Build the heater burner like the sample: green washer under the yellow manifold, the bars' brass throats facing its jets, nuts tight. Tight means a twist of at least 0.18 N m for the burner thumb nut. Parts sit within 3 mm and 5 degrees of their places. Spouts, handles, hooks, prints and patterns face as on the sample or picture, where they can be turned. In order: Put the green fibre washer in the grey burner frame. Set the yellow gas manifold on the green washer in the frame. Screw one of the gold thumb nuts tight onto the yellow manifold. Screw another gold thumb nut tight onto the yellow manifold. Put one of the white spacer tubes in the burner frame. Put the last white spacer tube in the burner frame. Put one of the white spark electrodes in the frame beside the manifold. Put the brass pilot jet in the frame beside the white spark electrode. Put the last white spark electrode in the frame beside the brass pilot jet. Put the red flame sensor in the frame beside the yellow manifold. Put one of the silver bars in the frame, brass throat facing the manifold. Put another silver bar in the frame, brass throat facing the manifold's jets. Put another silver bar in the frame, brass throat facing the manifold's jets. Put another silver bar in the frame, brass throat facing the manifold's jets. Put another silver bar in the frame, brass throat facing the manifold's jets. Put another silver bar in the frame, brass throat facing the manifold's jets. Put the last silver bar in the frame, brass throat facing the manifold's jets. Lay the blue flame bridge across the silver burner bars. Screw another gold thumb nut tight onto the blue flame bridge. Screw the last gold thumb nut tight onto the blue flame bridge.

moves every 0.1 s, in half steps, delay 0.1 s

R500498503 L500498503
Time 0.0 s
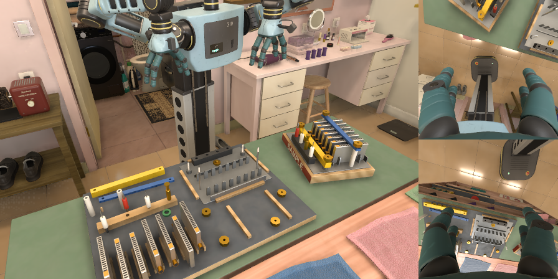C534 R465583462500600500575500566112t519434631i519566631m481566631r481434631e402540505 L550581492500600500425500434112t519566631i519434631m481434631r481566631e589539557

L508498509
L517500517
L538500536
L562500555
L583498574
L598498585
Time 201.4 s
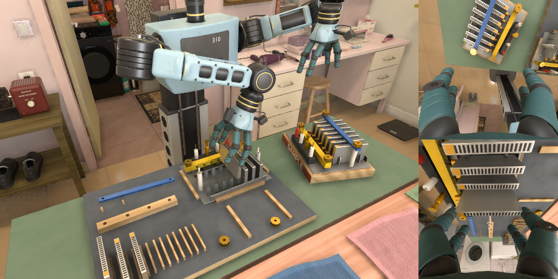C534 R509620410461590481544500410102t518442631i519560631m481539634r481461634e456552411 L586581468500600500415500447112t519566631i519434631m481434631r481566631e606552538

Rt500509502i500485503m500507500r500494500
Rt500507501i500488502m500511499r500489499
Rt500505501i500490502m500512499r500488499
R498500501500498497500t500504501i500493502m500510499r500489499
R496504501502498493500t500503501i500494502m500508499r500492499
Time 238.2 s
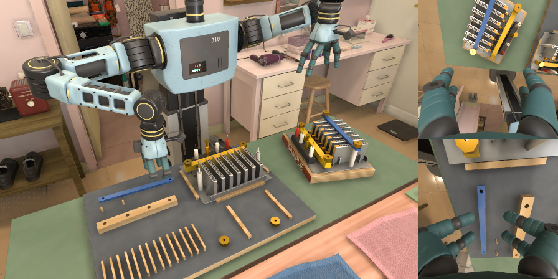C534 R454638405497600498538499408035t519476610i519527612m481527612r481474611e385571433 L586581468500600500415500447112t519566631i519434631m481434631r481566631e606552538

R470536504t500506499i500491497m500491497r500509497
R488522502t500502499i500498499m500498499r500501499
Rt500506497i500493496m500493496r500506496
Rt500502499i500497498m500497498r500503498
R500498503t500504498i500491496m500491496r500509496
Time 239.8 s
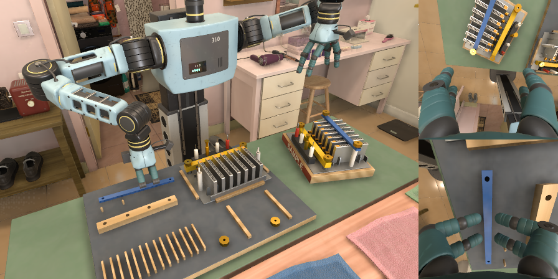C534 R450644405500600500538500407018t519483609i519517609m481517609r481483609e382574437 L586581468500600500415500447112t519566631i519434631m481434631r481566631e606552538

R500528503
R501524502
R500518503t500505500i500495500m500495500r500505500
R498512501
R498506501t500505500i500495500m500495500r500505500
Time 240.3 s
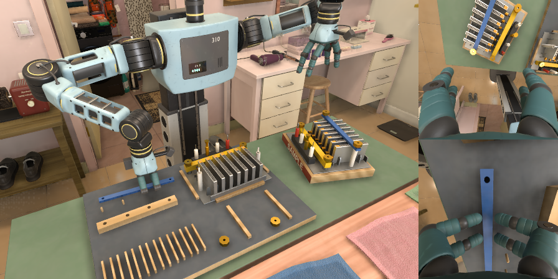C534 R450649405500600500538500407014t519485609i519515609m481515609r481485609e383573436 L586581468500600500415500447112t519566631i519434631m481434631r481566631e606552538

Rt500501500i500495500m500495500r500505500
Ri500499500m500499500r500501500
Rt500503498i500496497m500497497r500504497
Rm500497497
hold
Rt500502499i500497498m500497498r500503498
Rt500503499i500496498m500496498r500504498
R500498503
R500496503t500503498i500495497m500495497r500505497
R500494503
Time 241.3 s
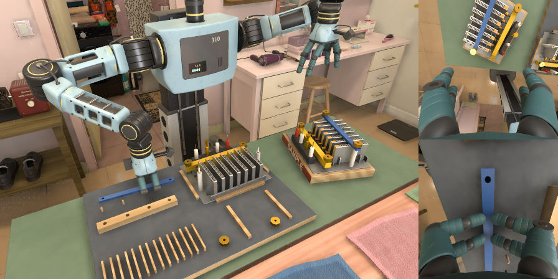C534 R450650405500600499538499407006t519489608i519511608m481511608r481489608e383573436 L586581468500600500415500447112t519566631i519434631m481434631r481566631e606552537

R498492501t500504498i500493496m500494496r500506496
R500488503
R500478503t500505497i500492495m500492495r500508495
R501468502
R500458500t500505496i500491494m500492494r500508494
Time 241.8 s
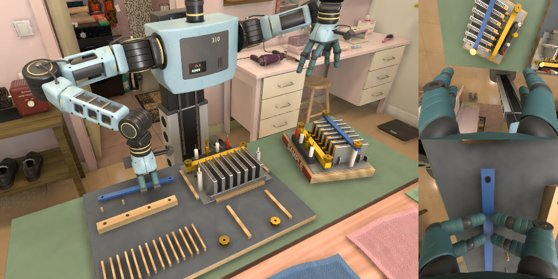C534 R450648405500600500538500407006t519489609i519511609m481511608r481489608e383573436 L586581468500600500415500447112t519566631i519434631m481434631r481566631e606552538

R500452500
R501450502
R505450503
R511452504
R518456506
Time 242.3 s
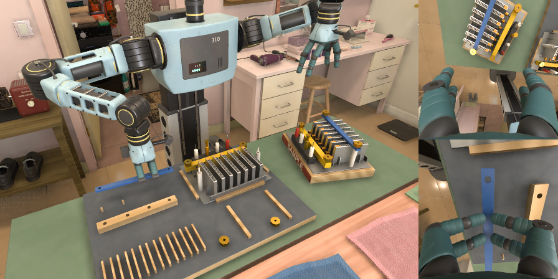C534 R451637405500600499538499407006t519489608i519511609m481511608r481489609e382573438 L586581468500600500415500447112t519566631i519434631m481434631r481566631e606552538

R534458506501498502500
R553458507
R586464512
R615472516502496499500
R636478519
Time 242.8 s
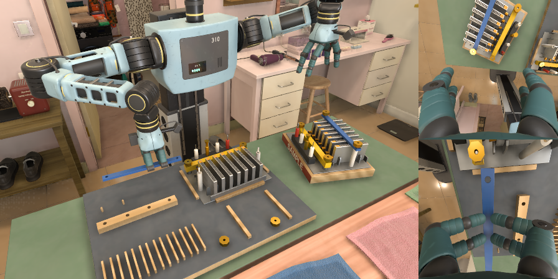C534 R462628407499600500538500408006t519489608i519511609m481511608r481489609e391567426 L586581468500600500415500447112t519566631i519434631m481434631r481566631e606552537

R646480521500496497500
R649478521499496498500
R649478521499496498500
R649478521499496498500e648464452
R646480521500496497500e648470467
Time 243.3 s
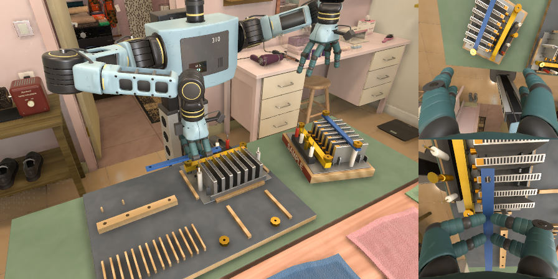C534 R493624411499600500541500409006t519489608i519511609m481511608r481489609e421557410 L586581468500600500415500447112t519566631i519434631m481434631r481566631e606552538

R635486520500496497500
R614494517
R576508512
R539518506
R513518503
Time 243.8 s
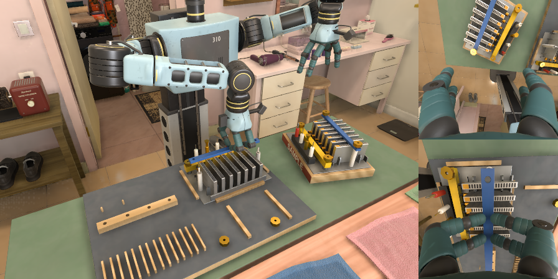C534 R517622415499600500543501410006t519489608i519511609m481511608r481489609e442555408 L587581468500600500415500447112t519566631i519434631m481434631r481566631e606552538

hold
R497502500499498498500
R497500500
hold
hold
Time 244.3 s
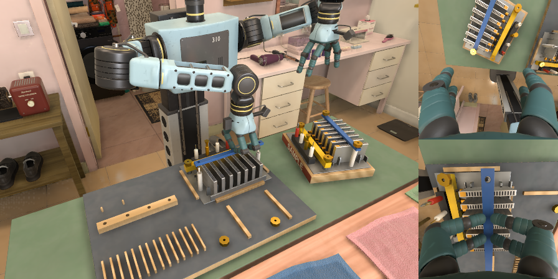C534 R519625415500600500544500410006t519489608i519511609m481511608r481489609e444556408 L586581468500600500415500447112t519566631i519434631m481434631r481566631e606552538

R497504503
R497510503500498500500
R498516504
R497518503
R497516503
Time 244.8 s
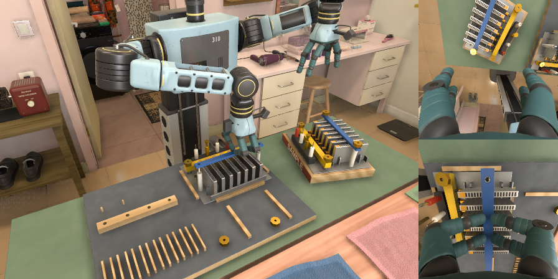C534 R519627415500600500545500411006t519489608i519511609m481511608r481489609e444557408 L586581468500600500415500447112t519566631i519434631m481434631r481566631e606552538

R498514501
R498508501
hold
hold
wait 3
R496498501
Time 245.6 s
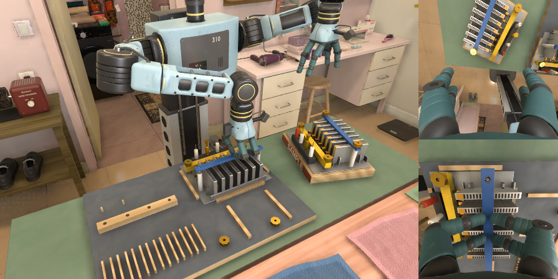C534 R519629415500600500545500411006t519489608i519511609m481511608r481489609e445558408 L586581468500600500415500447112t519566631i519434631m481434631r481566631e606552538

hold
hold
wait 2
R498506501
R497512503
R497516503
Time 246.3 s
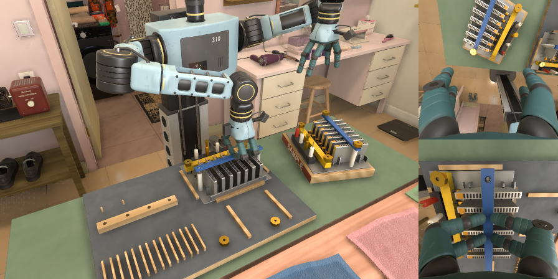C534 R519630415500600500545500411006t519489608i519511609m481511608r481489609e445558408 L586581468500600500415500447112t519566631i519434631m481434631r481566631e606552538

R497516503
R498512501
hold
hold
hold
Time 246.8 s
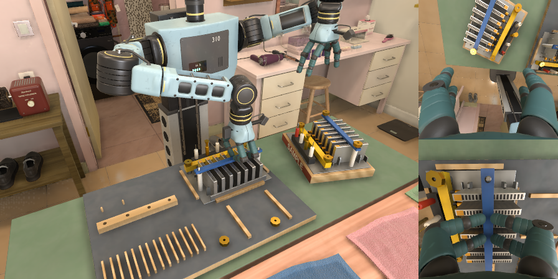C534 R519632415500600500545500411006t519489608i519511608m481511608r481489608e445559408 L586581469500600500415500447112t519566631i519434631m481434631r481566631e606552538

R497504500t500504498i500494496m500493496r500506496
R497502500t500501500i500498499m500498499r500502499
R497500500t500499500i500501500m500501500r500499500
R498496501t500497500i500504500m500504500r500497500
R498490501t500496500i500505500m500505500r500496500
R498480501m500504500r500496500
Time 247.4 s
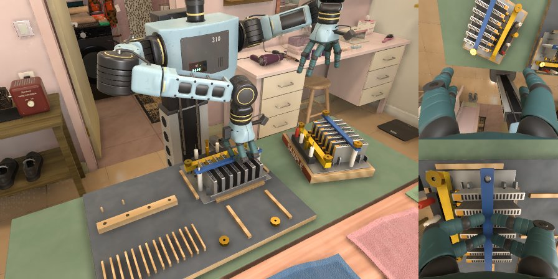C534 R519631415500600500545500411009t519487608i519512608m481513608r481488608e445559408 L586581468500600500415500447112t519566631i519434631m481434631r481566631e606552538

R497464503t500498500
R497454503i500501501m500501501
R497458503t500499501i500501501m500501501r500499501
R497468500
R498482501
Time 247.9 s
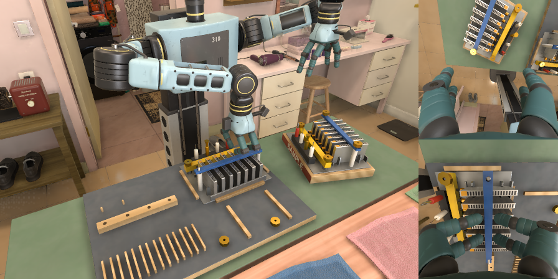C534 R519623416500600500545500411016t519484609i519516609m481516609r481484609e443556408 L586581469500600500415500447112t519566631i519434631m481434631r481566631e606552538

hold
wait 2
Rt500498503i500502503m500502503r500498503
Rt500488513i500512513m500512513r500488513
Rt500472521i500530522m500530522r500470522
Rt500461518i500542519m500542519r500458519
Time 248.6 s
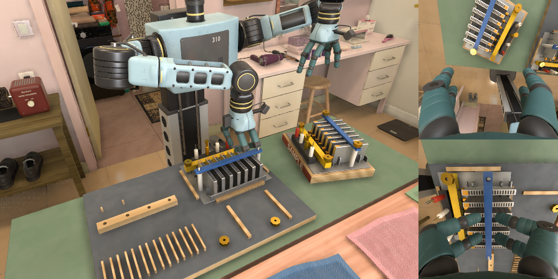C534 R519622415500600500545500411022t519480614i519519613m481519613r481481613e444556408 L586581468500600500415500447112t519566631i519434631m481434631r481566631e606552538

Rt500463508i500538510m500538510r500463510
Rt500477501i500523502m500523502r500476502
Ri500512499m500512499r500488499
hold
Rt500499500
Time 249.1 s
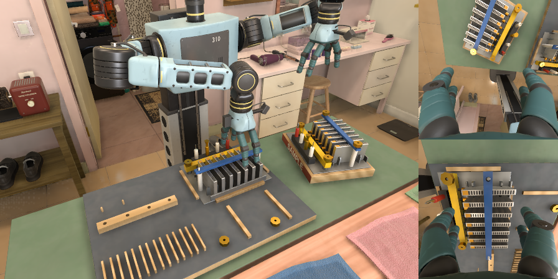C534 R519623416500600500545500411112t518435631i519565632m481564631r481435632e444556408 L586581468500600500415500447112t519566631i519434631m481434631r481566631e606552538

R497492500
R497480500e500488503
R493466488500508500500t500512500i500488500m500488500r500512500e493482504
R484458466500522500500e485482504
R473470437501542502500t500511500i500489500m500488500e478490502
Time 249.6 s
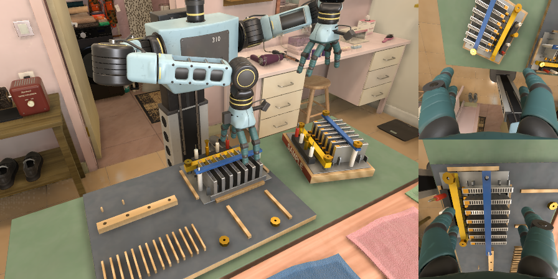C534 R518618413500600500541500409099t519443632i519558632m481558632r481442632e442553409 L586581469500600500415500447112t519566631i519434631m481434631r481566631e606552538

R464496407503560503500t500510499i500490499m500489499r500510499
R456522385504572505500t500511500i500490500m500489500r500510500
R453536375502580506500t500511500i500490500m500488500r500511500
R453540372501582504500t500512500i500489500m500488500r500511500
R456540373500584506500t500512500i500489500m500488500r500511500
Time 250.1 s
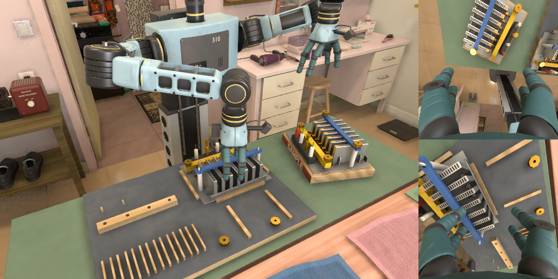C534 R510621389497600504489503401069t519459631i519544632m481542631r481456631e438556408 L586581468500600500415500447112t519566631i519434631m481434631r481566631e606552538

R458540373498582507500t500512500i500489500m500488500r500511500
R460540372498582507500t500512500i500489500m500488500r500511500
R465544383498574507500t500507500i500488500m500488500r500512500
R471550404497562505500t500505500i500489500m500495500r500511500
R482552435497542505500t500504500i500494500m500495500r500506500
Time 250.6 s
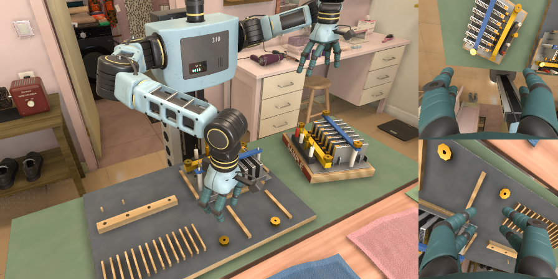C534 R503631363495600507436502423038t519474631i519528632m481526631r481472632e447564407 L586581468500600500415500447112t519566631i519434631m481434631r481566631e606552538

R489548465497522503500t500502499i500497499m500497499r500503499
R495534488t500507498i500491497m500489497r500508497
R499518498497502500500t500501500i500498500m500499500r500502500
hold
Rr500498501
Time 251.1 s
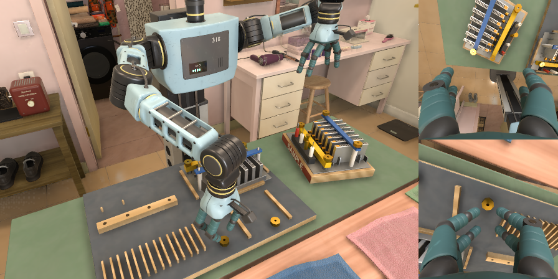C534 R502637358495600506429501430027t519479630i519522630m481521630r481478630e451568408 L586581468500600500415500447112t519566631i519434631m481434631r481566631e606552538

Ri500501500
R498500504t500499500
hold
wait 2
R497504500500492500500
R497512500500484500500
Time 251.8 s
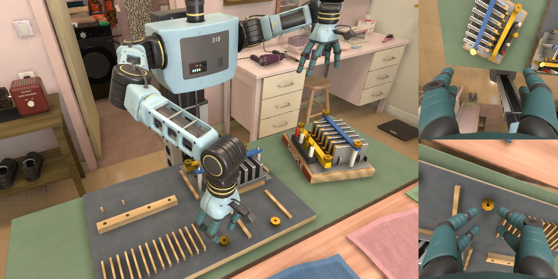C534 R502638358495600506429500430030t519477631i519523631m481523631r481477631e451568408 L586581468500600500415500447112t519566631i519434631m481434631r481566631e606552538

R497524500498482501500
R498530501
R497528503
R497522503t500506500i500494500m500495500r500505500
R497514503t500510500i500490500
